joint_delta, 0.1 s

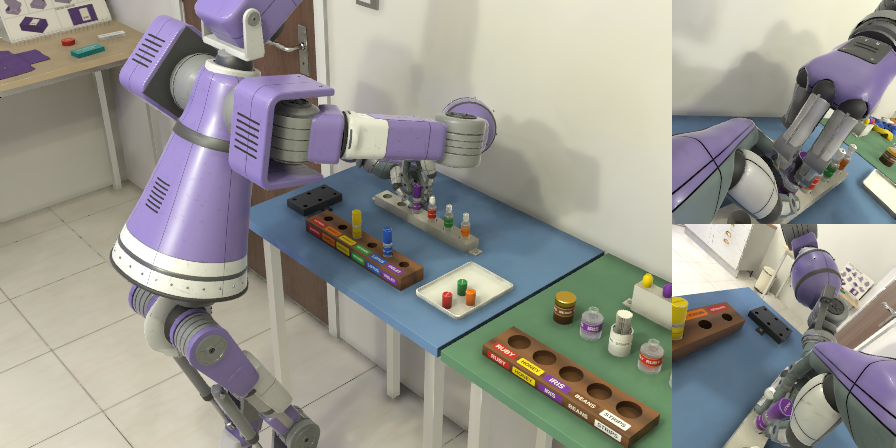R joints 98 29 -98 74 119 -57 -70, 502 -40 909, 0 0 -100, -20 98 0, 19, tips 15 30 123, 24 64 125, 5 64 124, -10 43 56. L joints 64 31 -68 74 119 -30 -7, 504 -33 869, -32 -78 -53, -92 38 0, 14, tips 16 -31 124, 24 -59 125, 6 -60 125, -10 -43 56. Torso joints 478. Base. Camera -742 -1316 1868, 53 68 -51, 78 -63 -3

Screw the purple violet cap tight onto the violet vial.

R488407532343527306255499i500500500m500500501r500500500 L499499501499501499498486t501488496i499505498m500507497r500500500 B500500500
